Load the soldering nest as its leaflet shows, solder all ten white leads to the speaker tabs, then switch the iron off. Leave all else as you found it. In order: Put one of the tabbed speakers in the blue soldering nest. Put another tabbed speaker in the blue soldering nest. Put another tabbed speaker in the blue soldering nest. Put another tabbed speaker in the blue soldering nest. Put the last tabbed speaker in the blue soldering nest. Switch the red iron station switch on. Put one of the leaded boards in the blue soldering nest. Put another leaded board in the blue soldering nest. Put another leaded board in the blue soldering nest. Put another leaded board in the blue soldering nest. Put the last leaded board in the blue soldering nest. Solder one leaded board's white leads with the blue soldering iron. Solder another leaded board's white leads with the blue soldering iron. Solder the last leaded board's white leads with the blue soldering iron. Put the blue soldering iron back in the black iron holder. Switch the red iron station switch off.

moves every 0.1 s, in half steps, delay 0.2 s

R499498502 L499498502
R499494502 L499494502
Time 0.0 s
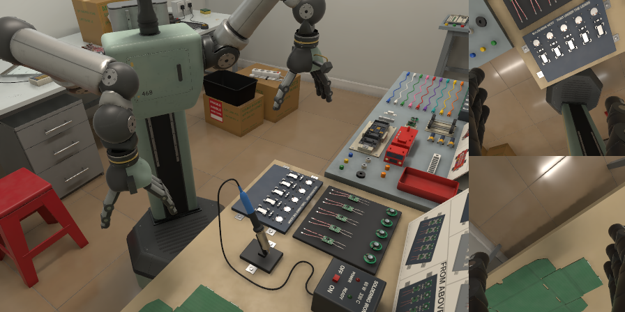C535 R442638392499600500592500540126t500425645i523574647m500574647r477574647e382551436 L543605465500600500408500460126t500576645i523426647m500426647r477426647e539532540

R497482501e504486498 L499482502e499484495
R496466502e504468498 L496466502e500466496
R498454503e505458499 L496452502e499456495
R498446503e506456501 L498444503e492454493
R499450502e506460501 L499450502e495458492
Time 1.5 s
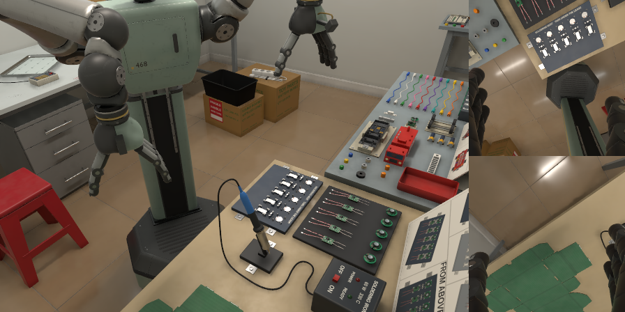C535 R442614392499600500592501540126t500425645i523574647m500574647r477574647e382527436 L543581465499600501408500460126t500576645i523426647m500426647r477426647e540508540

hold
Li500499500r500499500
Li500492496r500492496
Li500484492r500484492
Li500481489r500481489
Li500485491r500485491
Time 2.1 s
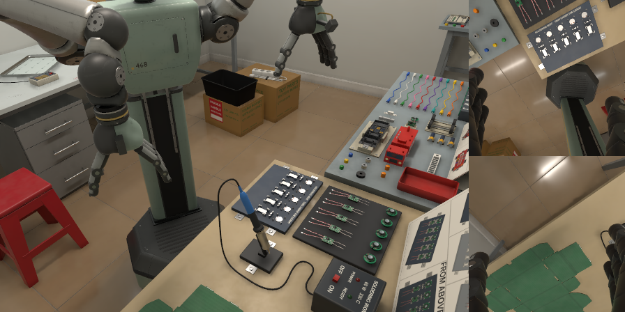C535 R442614392499600500592501540126t500425645i523574647m500574647r477574647e382527436 L543581465499600501408500460126t500576645i523422645m500426647r477422645e539508540

Li500487491r500487491
Li500490493r500490493
hold
hold
Ri500502499r500502499 Li500498498r500498498
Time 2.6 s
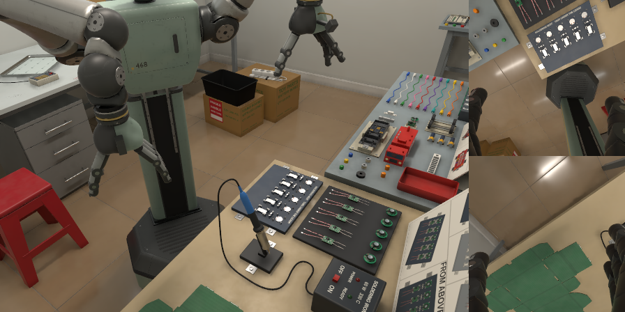C535 R442614392499600500592501540126t500425645i523574647m500574647r477574647e382527436 L543581465499600501408500460126t500576645i523399631m500426647r477399631e539508540

Ri500509496r500509496
Ri500514493r500514493
Ri500522487r500522487
hold
Ri500513491r500513491
Ri500508493r500508493
hold
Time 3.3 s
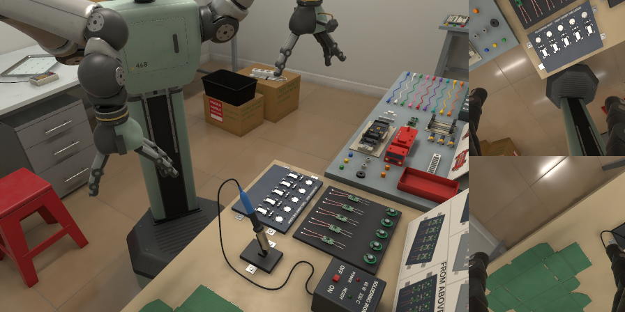C535 R442614392499600500592501540126t500424645i523596634m500574647r477596634e382527436 L543581465499600501408500460126t500576645i523399631m500426647r477399631e539508540

hold
R483486513t500503500i500502499m500497500r500502499
R466474526t500507500m500494500
R447462538498502499500t500509500m500491500
R434456549t500510500m500490500
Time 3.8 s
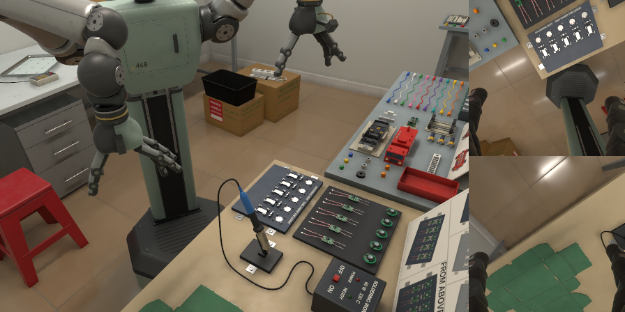C535 R440612394499600500592501540126t500426645i523603628m500572647r477603628e377525437 L544581465499600501408500460126t500576645i523399631m500426647r477399631e539508540

R426458554t500510500m500490500e422464537
R422464556t500508500m500489500e423466543
R422472556t500506499m500489499e419484538
R428482555t500506499m500489499e424498529
R438490545t500506499m500490499e437504523
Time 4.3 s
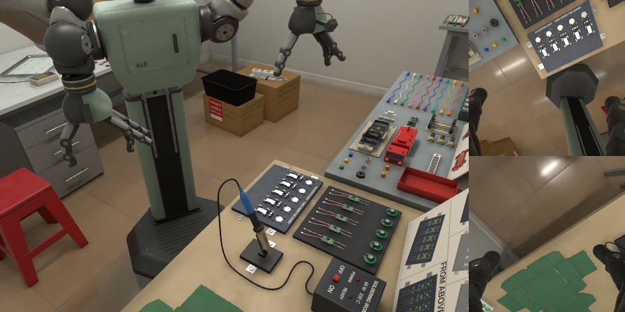C535 R421602407500600499592500540098t500440646i523603629m500556647r477603629e354518446 L543581465499600501408500460126t500576645i523399631m500426647r477399631e539509540

R455494532t500507500m500489495e456504516
R475498518t500508500m500489491e479504508
Rt500509500m500489487e497500501
Rt500510497m500490489
R501498503500500500500t500509493m500490493
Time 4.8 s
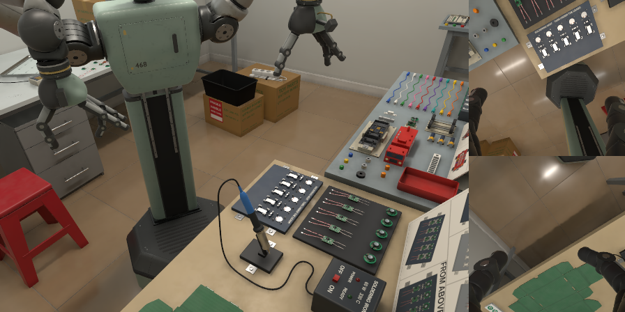C535 R409600415500600499592500539071t500449645i523603629m500537640r477603629e343519450 L543581465499600501408500460126t500576645i523399631m500426647r477399631e539509540

Rt500509490m500490497
Rt500509488m500491499
Rt500509490m500490500
Rt500509493m500495500
Rt500508497m500495500 L502498504500498500500
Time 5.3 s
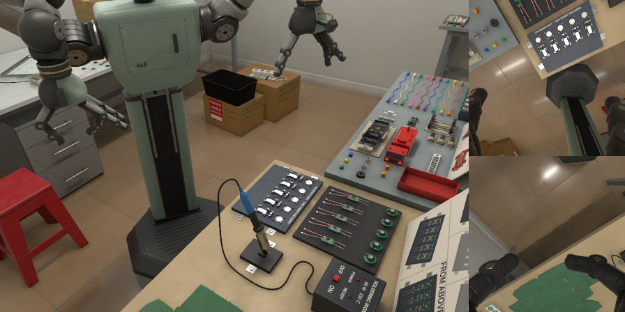C535 R409600416500600500592500539041t500464634i523603629m500523631r477603629e343519450 L543581465499600501408500460126t500576645i523399631m500426647r477399631e539508540

Rt500507499m500497500 L505496508498496499500
Rt500506501 L508492510497492501500
Rt500506501 L511488513497488501500
Rt500505500 L516486516496484500500e499496518
Rt500505500 L521484520494480499500e499496525
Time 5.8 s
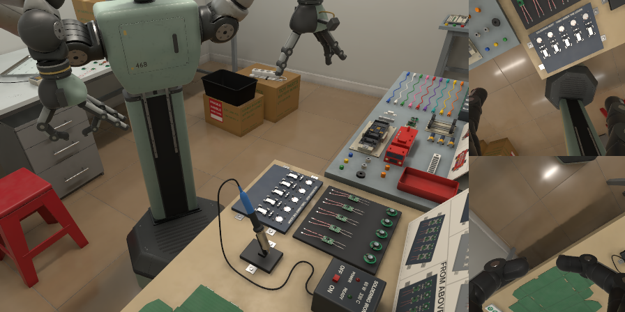C535 R409600415500600500592500539024t500475629i523603629m500517631r477603629e343519450 L545580466499600499410499456126t500576645i523399631m500426647r477399631e540509542

Rt500505500 L522482525496478500500e502498527
Rt500500499m500498499 L525482529495474501500e505500531
Rt500503498i500498502m500493497r500498502 L528482531492470502500e505500538
Rt500502500i500499500m500500499r500499500 L531480535492466502500e505502543
Rt500503499m500498499 L531480537491464504500e506504545
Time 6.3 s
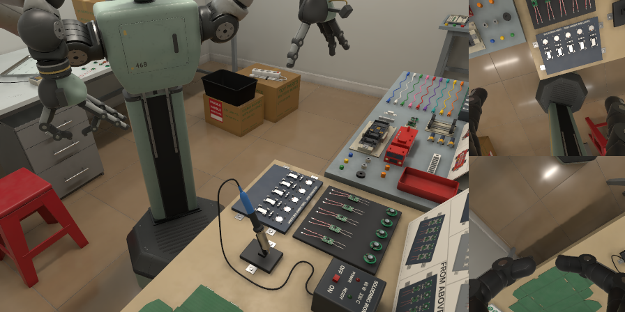C535 R409600415500600500592500539018t500480629i523603629m500515630r477603629e343519450 L551576472499600494422496438126t500576645i523399631m500426647r477399631e541508552

Rt500502501i500502498m500503502r500502498 L531480542490460506500e505506550
Rt500501500i500502498r500502498 L532482545489458507500e506510552
L531484546489456510500e508514553
Ri500504496r500504496 L531488546489456510500e509516555
Ri500504496m500501500r500504496 L528492547488454512500e508520556
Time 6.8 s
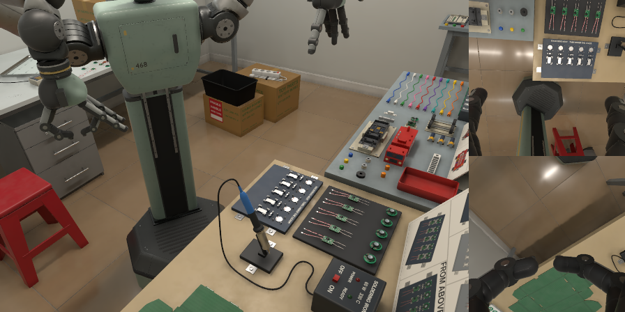C535 R409600416500600500592500539015t500482629i523599632m500515631r477599632e343519450 L560571482498599484450485415126t500576645i523399631m500426647r477399631e543511567

R499500502 L525496548488452516500e509528559
L522500546489452519500e510532557
L518502544489452522500e511536556
L515508541488452523500e512542554
L509512536489452526500e513548552
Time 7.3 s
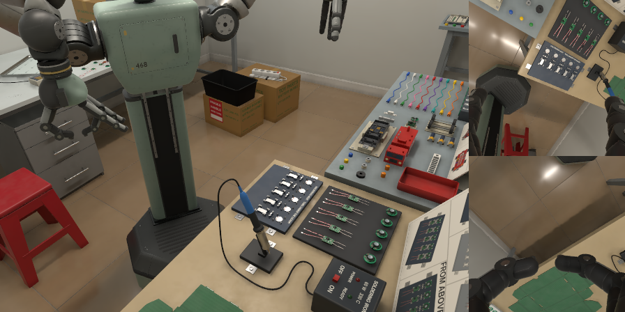C535 R409600416500600500592500539016t500482629i523599633m500516631r477599633e343519450 L567571494493596472494471404126t500576645i523399631m500426647r477399631e546519584

L506514529489452531500e516552547
L500518523490456532500e516554540
L494522518494458534500e517560534
L488522509495458536500e520562526
L482522499495460539500e523566521
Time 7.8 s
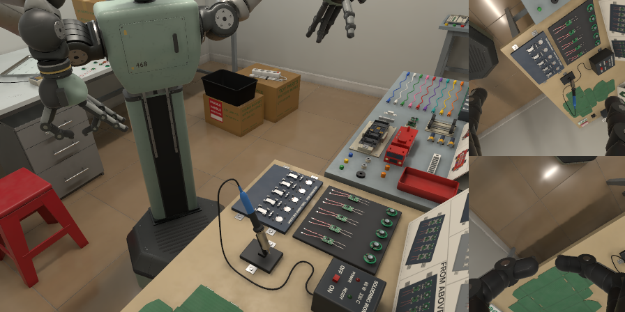C535 R410600416500600500592500539016t500482629i523599633m500516631r477599633e343519450 L568575501483589457543468416126t500576645i523399631m500426647r477399631e550535597

L477522491497466540500e523564512
L472522485499468541500e523564504
L464518478501470540500e525566497
L460514474502474539500e527564486
L454514468505478538500e528560477
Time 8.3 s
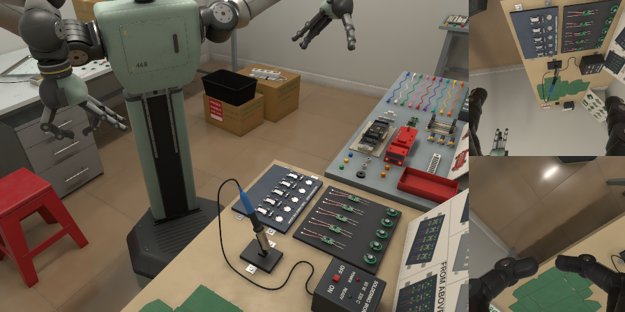C535 R410600416500600500592500539016t500482629i523599633m500516631r477599633e343519450 L562581498468578447577489438126t500576645i523399631m500426647r477399631e556553600

L453516462510482538500e529552466
L449522456512486538500e531550456
L447528452514492534500e532546442
L445530448518496529500e532540435
L441530446521498524500e529532429
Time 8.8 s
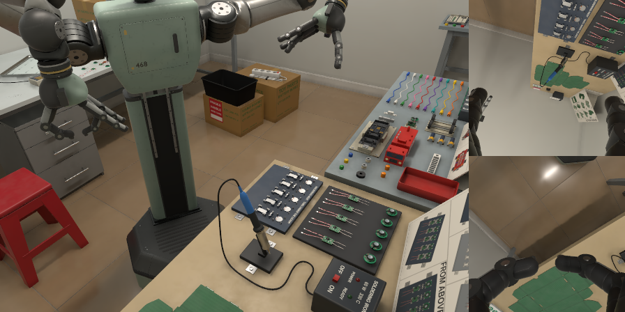C535 R410600416500600500592500539016t500482629i523599633m500516631r477599633e343519450 L550586488451569446585523453126t500576645i523399631m500426647r477399631e564567591

Re500500500 L436530450523498521500e525520427
L434522454523500516500e520508428
L435518457524500510500e516494426
L435518461526500506500e513486424
L437518465527500502500e508478423
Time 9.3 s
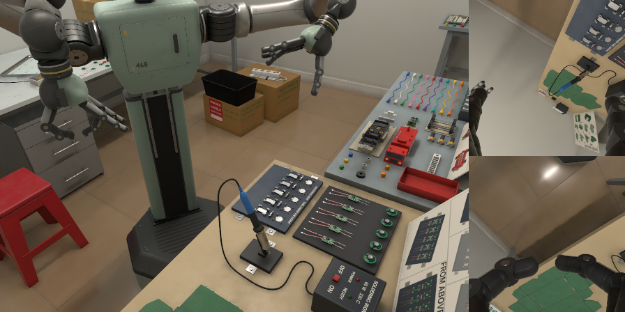C535 R410600415500600500592500539016t500482629i523599633m500516631r477599633e343519450 L533594474439568460579548462126t500576645i523399631m500426647r477399631e570571572

L445516472527498498500e504470428
L452514476527496493500e501462433
L457514482525494489500e495458439
L464512486524492487500e492454444
L471512490524490484500e487448448
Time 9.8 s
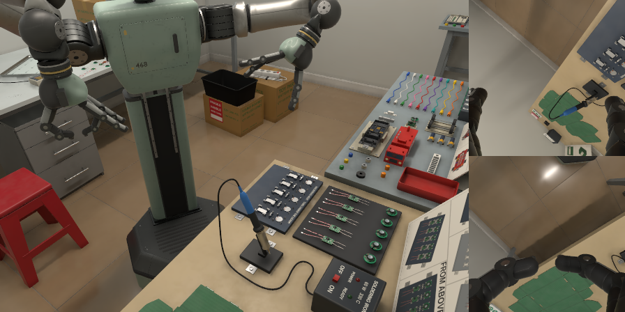C535 R410600415500600500592500539016t500482629i523599633m500516631r477599633e343519450 L519599466441578478581554478126t500576645i523399631m500426647r477399631e571562553

L481512493522488483500e482444452
L489510496521486480500e480440460
L497508498520486479500e478442466
L503506499517484480500e476446470
R499498502 L509502501515482479500e475446476
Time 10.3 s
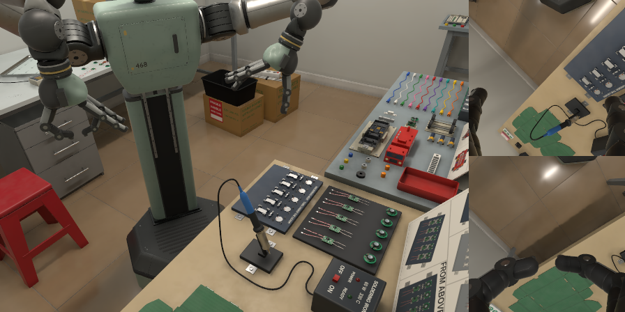C535 R409600415500600500592500539016t500482629i523599633m500516631r477599633e343519450 L514603464457590490590543498126t500576645i523399631m500426647r477399631e566547542

L512500503513482478500e475446480
L516498505511484478500e474450485
L520496505508484479500e474454489
L522496506507482481500e473456491
L522494506506482482500e475460492
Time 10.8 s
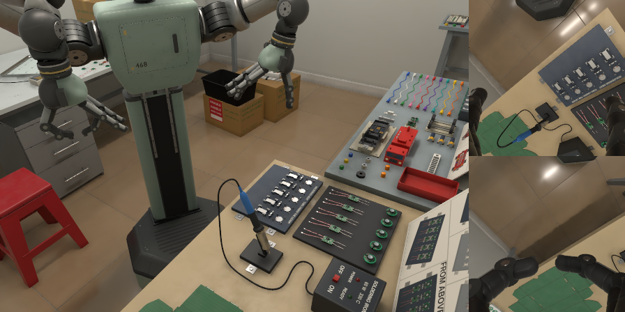C535 R409600415500600500592500539016t500482629i523599633m500516631r477599633e343519450 L519603464477597496596523518126t500576645i523399631m500426647r477399631e560534538

L521492508505484484500e476464493
L521492508505486484500e478468494
L519492507504488486500e478472494
L516492505502490489500e481478496
L513492505502490492500e485482498
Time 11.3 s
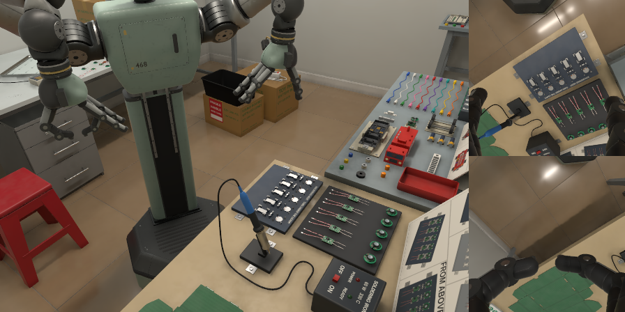C535 R409600415500600500592500539016t500482629i523599633m500516631r477599633e343519450 L525602466493600499594507533126t500576645i523399631m500426647r477399631e554525538

L510494506501492494500e489486496
L507496504500496496500e492490498
L505496503500498496500
hold
L499498502
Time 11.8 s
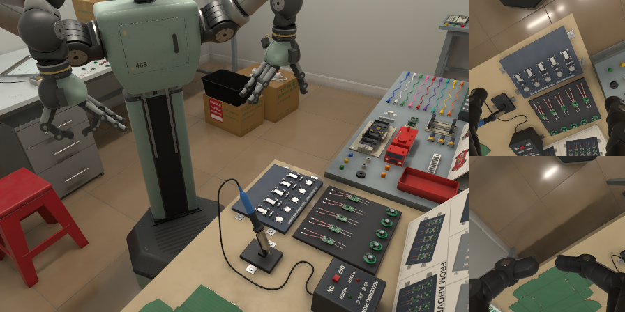C535 R409600415500600500592500539016t500482629i523599633m500516631r477599633e343519450 L529601466499600500592501539126t500576645i523399631m500426647r477399631e551521538

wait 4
L498498503
hold
L498498503
hold
hold
hold
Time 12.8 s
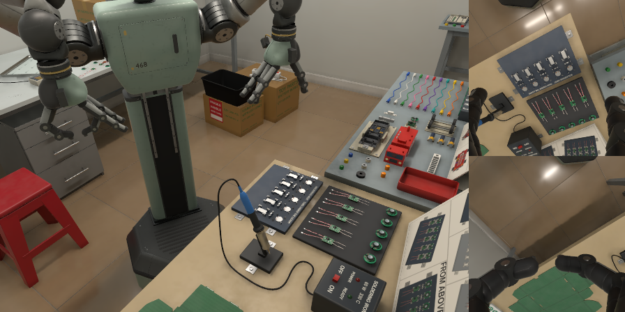C535 R409600415500600500592500539016t500482629i523599633m500516631r477599633e343519450 L529601467500600500592500540126t500576645i523399631m500426647r477399631e551521538

B505499506
B513497517
B523496529
B532494540
B541493550
B547492558
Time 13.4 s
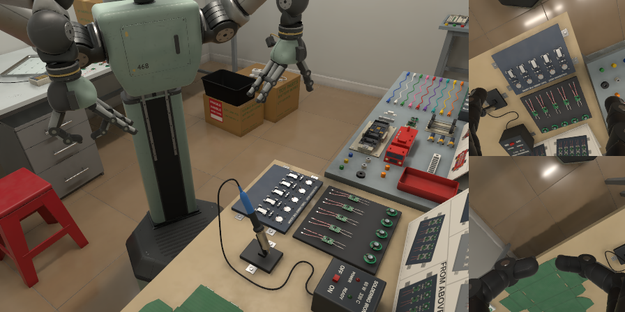C535 R422600406500600499588500547016t500482629i523599633m500516631r477599633e354519435 L537600467500600500588500547126t500576645i523399631m500426647r477399631e553521539

B551492562
B554492567
B554492568
B554492568
B552492566
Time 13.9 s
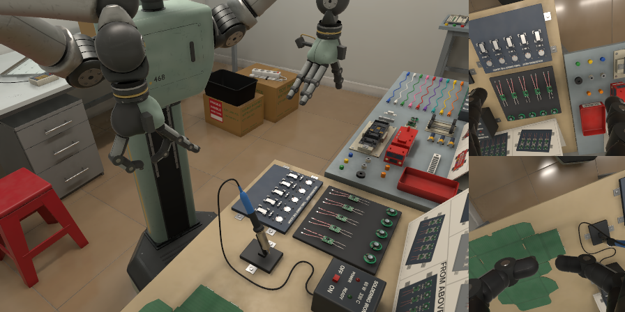C535 R465600383500600500575500566016t500482629i523599633m500516631r477599633e391519395 L562601469500600500575500566126t500576645i523399631m500426647r477399631e561521544

B548493560
B541494552
B534494543
B526495534
B516497521
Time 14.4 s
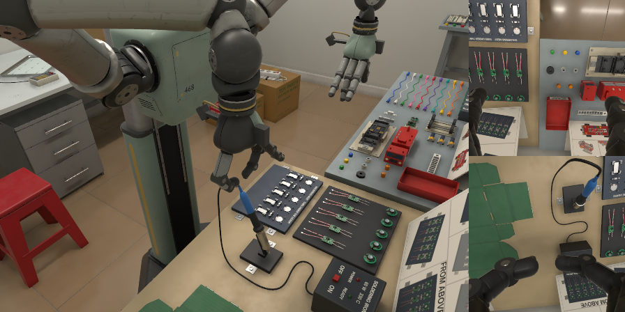C535 R507601372500600500559500581016t500482629i523599633m500516631r477599633e431519368 L584601477500600500559500581126t500576645i523399631m500426647r477399631e566521550

B507499509
hold
hold
L504518486497496501500t500497500i500498498m500503500r500498498e505500480
L513542466497492501500t500493500m500507500
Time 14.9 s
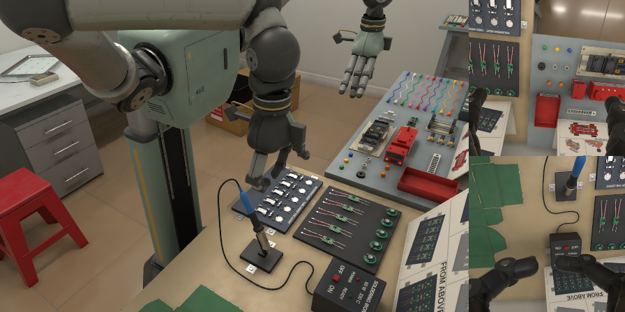C535 R513600371500600500556500583016t500482629i523599633m500516631r477599633e439519365 L586600479500600500556500583126t500576645i523399631m500426647r477399631e567521551

L523560451496488502500t500491500m500509500
L523572442496484502500t500490500m500510500
L524580437495482501500t500490500m500510500
L523580434493484500500t500492500m500511500e533540441
L523580434492484502500t500494500m500511500e530542439
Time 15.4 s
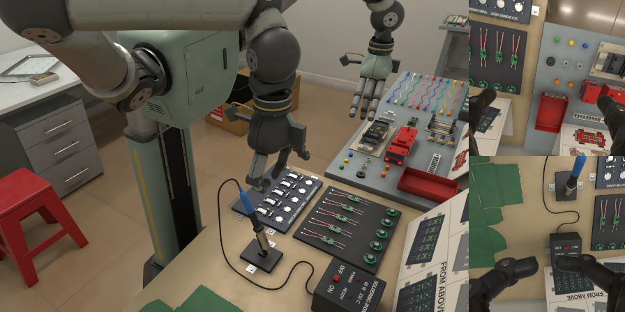C535 R514600371500600500556500583016t500482629i523599633m500516631r477599633e439519365 L592617465498600497546503589107t500563646i523400631m500439647r477400631e574527539

L524582433492482502500t500494500m500511500
L526584434493482500500t500494499m500511498
L526584434493482500500t500493499m500511494
L524584433492482502500t500492499m500511489
L523580434492482502500t500491500m500511487
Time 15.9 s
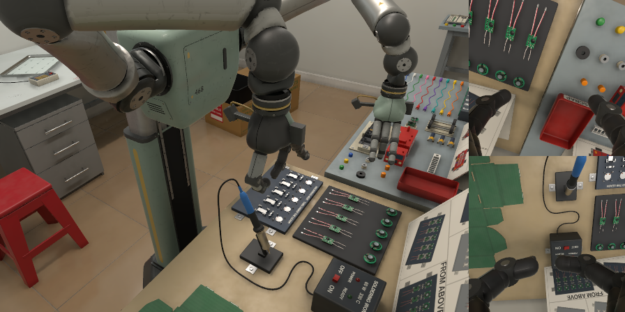C535 R514600371500600500556500583016t500482629i523599633m500516631r477599633e439519365 L599640447497600491531509595080t500554645i523400631m500457645r477400631e581541522

L524580437493484500500t500491497m500510490e507560437
L523576442493484500500t500491493m500510494e502558438
L517564456494488499500t500491490m500510497
L508548475496494500500t500491488m500510499
L503526490t500491490m500510500
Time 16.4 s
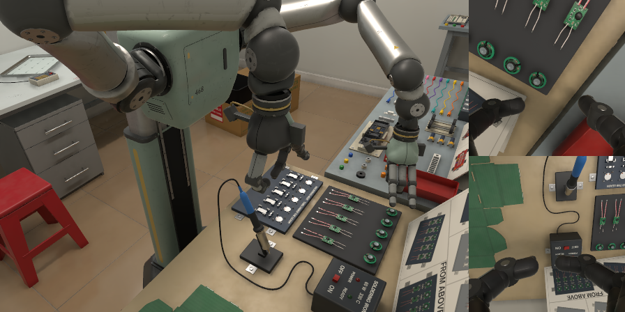C535 R514600371500600500556500583016t500482629i523599633m500516631r477599633e439519365 L605661431497599486517514598050t500541640i523400631m500473631r477400631e583556506

L501506498t500491493m500505500
Lt500492497m500505500
Lt500493499
Lt500494500
Lt500494500
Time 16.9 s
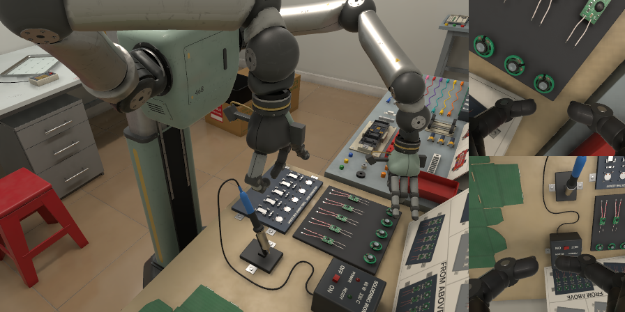C535 R514600371500600500556500583016t500482629i523599633m500516631r477599633e439519365 L605664429497599485516516597027t500528628i523400631m500483631r477400631e583559505

L501498503t500495500
L502498504t500495500
Lt500495500
Lt500499500m500501500
L499498502t500498499i500499499m500505498r500499499
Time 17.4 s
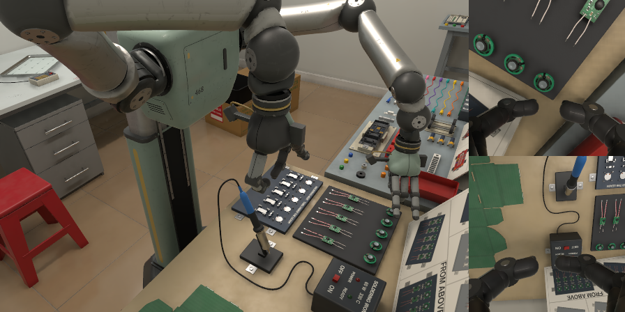C535 R514600371500600500556500583016t500482629i523599633m500516631r477599633e439519365 L606664429497599485516516597018t500520629i523400631m500484631r477400631e583559505

Lt500499500i500498498m500499500r500498498
L497506498t500498499m500501499
L493524491t500498500i500496496m500497501r500496496
L494534487501502498500e499536478
L494534490e500540484
L497530493500502500500e500530488
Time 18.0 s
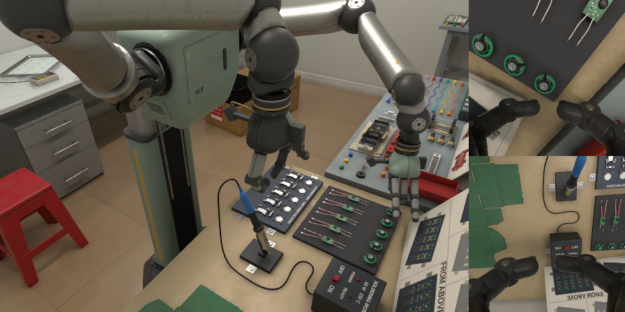C535 R514600371500600500556500583016t500482629i523599633m500516631r477599633e439519365 L605668428497599485516515597016t500519629i523400632m500485630r477400632e583563502

L498526499
L498514499
hold
hold
hold
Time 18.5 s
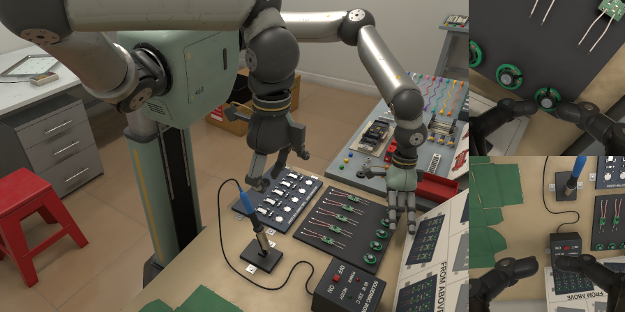C535 R514600371500600500556500583016t500482629i523599633m500516631r477599633e439519365 L605674426497599485518515597016t500518629i523400632m500484630r477400632e583568500

Lt500497500i500497497m500503500r500497497
Lt500495500m500505500
hold
Lt500496500i500497497m500505500r500497497
Lt500501500m500501500
L498500503t500500499i500498498m500504498r500498498
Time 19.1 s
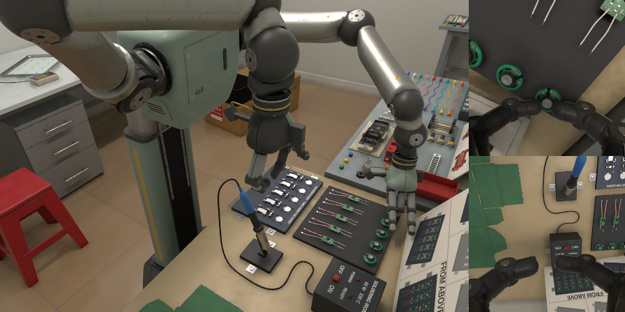C535 R514600371500600500556500583016t500482629i523599633m500516631r477599633e439519365 L605674426497599485518515597009t500514629i523401632m500487631r477401632e583568500

Li500500499r500500499
Lt500498499i500501501m500504498r500501501
Li500501501r500501501
hold
hold
Li500499499r500499499
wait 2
Li500499499r500499499
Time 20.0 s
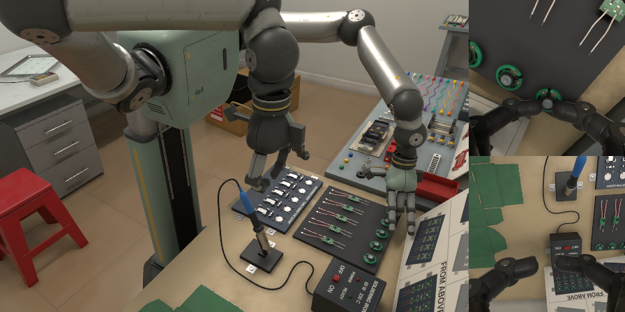C535 R514600371500600500556500583016t500482629i523599633m500516631r477599633e439519365 L605674426497599485518515597009t500515629i523404635m500488631r477404635e583568500

Li500499499r500499499
Li500499499m500502499r500499499
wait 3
L499484502i500494495r500494495
L496468502
L481460512498504499500
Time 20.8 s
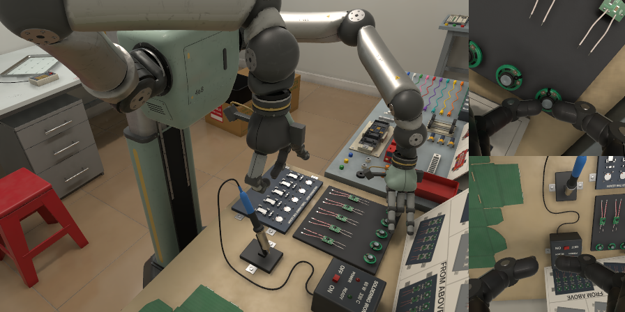C535 R514600371500600500556500583016t500482629i523599633m500516631r477599633e439519365 L605674426497599485518515597009t500514629i523407637m500488631r477407638e583567501

L461464526501510498500i500494495r500494495
L439478543504514498500i500494495r500494495
L424490553505518499500i500494495r500494495e506476536
L416498559505520499500e505476538
L413498560505520499500e505480535
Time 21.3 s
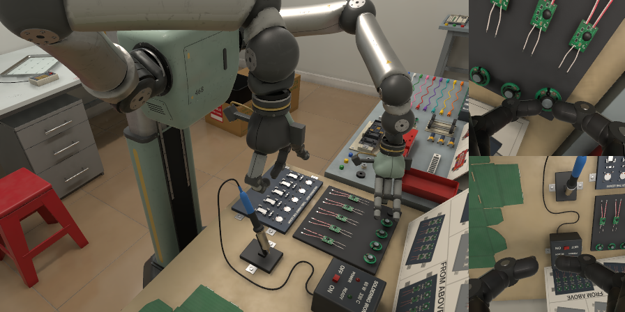C535 R514600371500600500556500583016t500482629i523599633m500516631r477599633e439519365 L593667434498599487527513595009t500514629i523403634m500488631r477403634e585560510

L411498559504520500500e503488530
L414498558504520500500e502488524
L414498558505520499500
L414498558505520499500
L417500557505520499500
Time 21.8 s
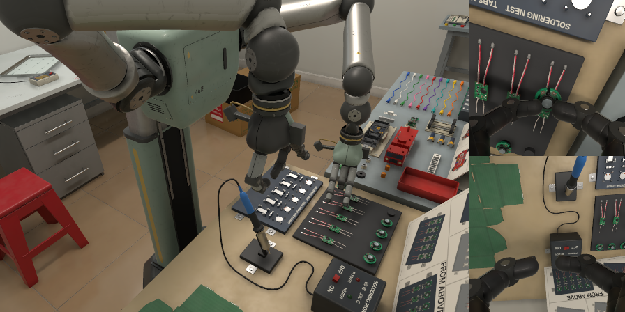C535 R514600371500600500556500583016t500482629i523599633m500516631r477599633e439519365 L570666450497600492545508589009t500514629i523402633m500488631r477402633e586555518

L427500552505518499500e499494502
L445510537503512499500e498500492
L466520522502508501500
L484516511
hold
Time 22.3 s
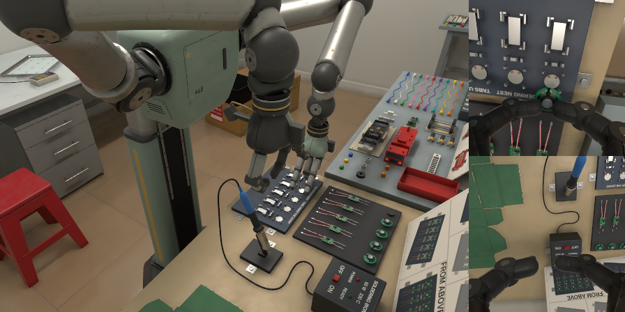C535 R514600371500600500556500583016t500482629i523599633m500516631r477599633e439519365 L553669462498600495557505582009t500514629i523402633m500488631r477402633e586555519

hold
hold
L501508503501502498500
L504516505501506498500
L504518505
L502514501
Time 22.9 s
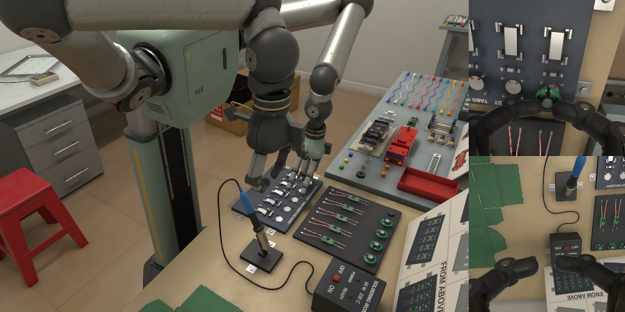C535 R514600371500600500556500583016t500482629i523599633m500516631r477599633e439519365 L553671462498600496559504581009t500514629i523402633m500488631r477402633e586557518

L499512502501500498500
L499510502
L499506502
hold
L499500502
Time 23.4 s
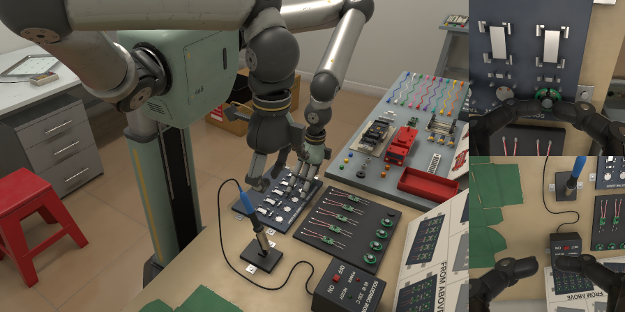C535 R514600371500600500556500583016t500482629i523599633m500516631r477599633e439519365 L554675462498600497560503580009t500514629i523402633m500488631r477402633e586559517

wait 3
Lt500499500i500497497m500501500r500497497
Lt500499500i500499500m500501500r500499500
Lt500501500m500499500
hold
Lt500502500i500501501m500498500r500500501
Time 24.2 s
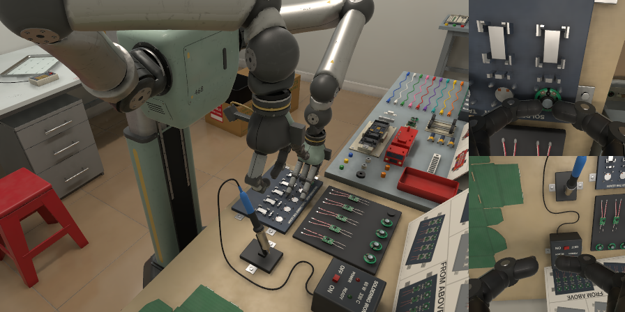C535 R514600371500600500556500583016t500482629i523599633m500516631r477599633e439519365 L554675462498600497560504580009t500514629i523402633m500488631r477402633e586559517

Lt500502500i500502502m500498500r500502502
Lt500502500i500502502m500497500r500502502
Lt500502500i500499500m500498500r500501500
Lr500499499
hold
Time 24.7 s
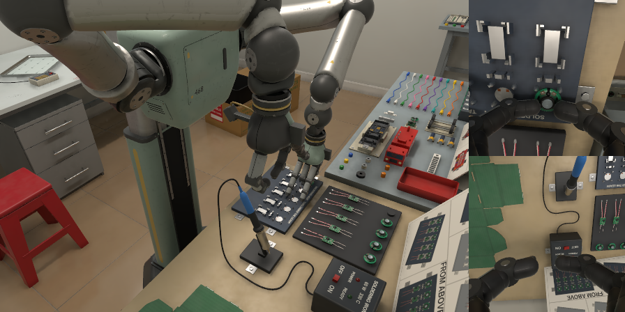C535 R514600371500600500556500583016t500482629i523599633m500516631r477599633e439519365 L554675462498600497560504580014t500517629i523402633m500485631r477403634e586560517

L499490502
L499474502
L503460495500504500500i500498499r500495496
L513452487500510500500i500497497
L526458471500518500500i500496497e491466495
